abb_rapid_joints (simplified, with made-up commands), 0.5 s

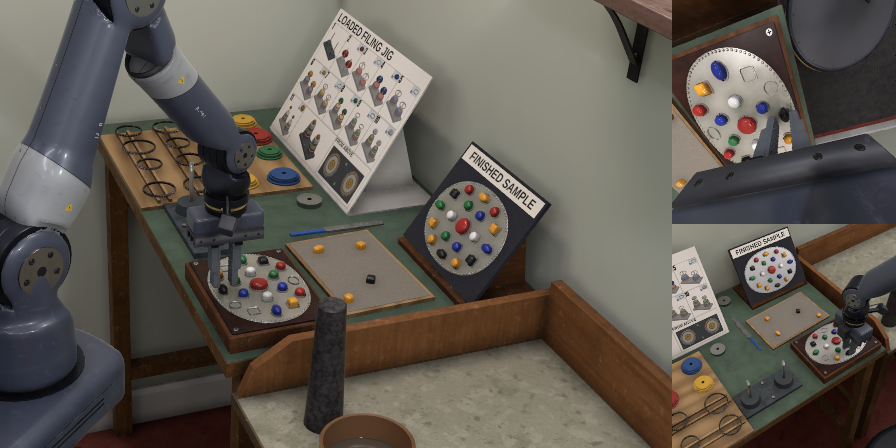R joints 19 34 106 0 40 115, 409 -120 63, -1 0 -100, -72 69 0, 18. Torso joints 505. Camera -943 -818 972, 83 32 -47, 39 -92 7
MoveAbsJ [18.9,33.7,106.4,-0.1,40.2,115.2], v10, fine, tool0;
g_MoveTo 18.2;
Set_torso [505.0];

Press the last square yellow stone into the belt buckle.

MoveAbsJ [20.1,43.8,85.4,0.4,51.3,105.7], v300, fine, tool0;
g_MoveTo 23.2;
